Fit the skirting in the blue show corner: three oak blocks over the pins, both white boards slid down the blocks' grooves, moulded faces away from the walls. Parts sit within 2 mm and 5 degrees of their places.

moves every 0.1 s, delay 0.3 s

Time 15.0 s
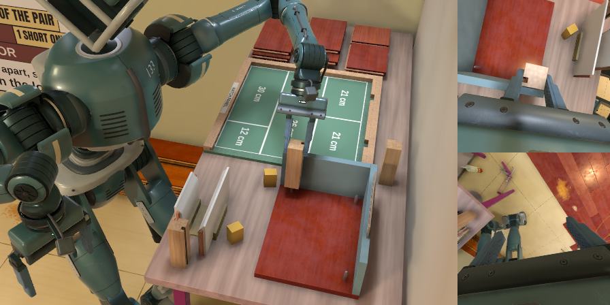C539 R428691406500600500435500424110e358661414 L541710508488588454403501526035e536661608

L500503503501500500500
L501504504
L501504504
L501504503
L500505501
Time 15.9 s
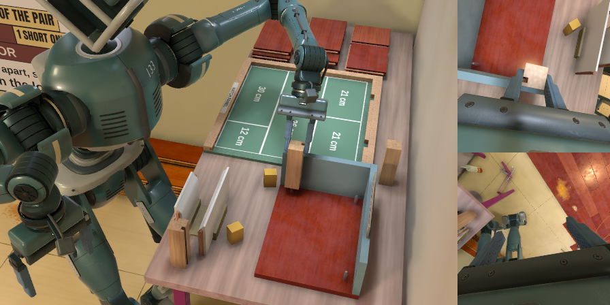C539 R428691406500600500435500424110e358661414 L542712510488588454403500526035e535662609

L500510500
L500512500
L500513500
L501501500500500500500
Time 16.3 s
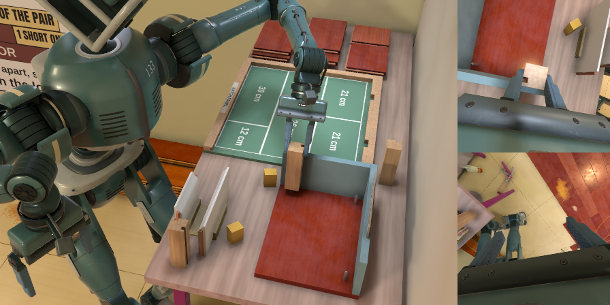C539 R428691406500600500435500424110e358661414 L542713510488588454403501526035e535663609

hold
hold
L500500500
hold
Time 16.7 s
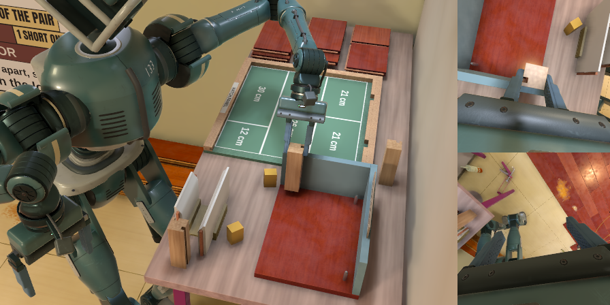C539 R428691406500600500435500424110e358661414 L542714510488588454403501526035e535663609

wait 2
L500501500
L500504500501500499500
L500506500
L500508500
L500511500
